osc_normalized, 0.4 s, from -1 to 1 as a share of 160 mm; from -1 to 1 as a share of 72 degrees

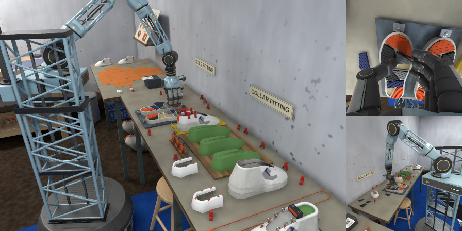R 196 -601 63, 0 0 -100, -92 -39 0, 38, tips 0 -30 175, 30 27 178, 0 31 178, -30 25 177. Base. Camera -1347 -595 717, 90 -1 -44, -2 -100 -3

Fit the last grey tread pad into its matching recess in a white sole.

[0.000, 0.000, 0.000, 0.000, 0.000, 0.000, 0.48, 0.000, -0.027, 0.006, 0.000, 0.005, -0.001, 0.000, 0.040, 0.007, 0.000, 0.007, 0.000, 0.000, 0.000, 0.000]
